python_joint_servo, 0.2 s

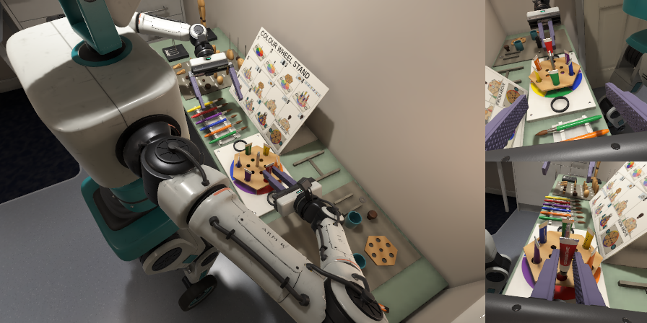R joints 77 83 -121 109 -10 39 -124, 345 -207 106, 19 89 -42, 98 -21 0, 22. L joints 60 57 -77 97 136 -64 91, 384 97 165, -25 -85 -47, -96 29 0, 128. Torso joints 374. Base. Camera -13 -482 787, 38 44 -82, 77 -63 2
right.servo_j([1.340, 1.447, -2.114, 1.910, -0.180, 0.688, -2.169])
right.gripper.move(0.022)
left.servo_j([1.043, 0.995, -1.349, 1.700, 2.376, -1.118, 1.592])
left.gripper.move(0.128)
torso.move(0.374)
base.move(0.000, 0.000, 0.000)

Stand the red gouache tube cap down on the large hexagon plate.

right.servo_j([1.333, 1.443, -2.112, 1.902, -0.167, 0.696, -2.180])
right.gripper.move(0.012)
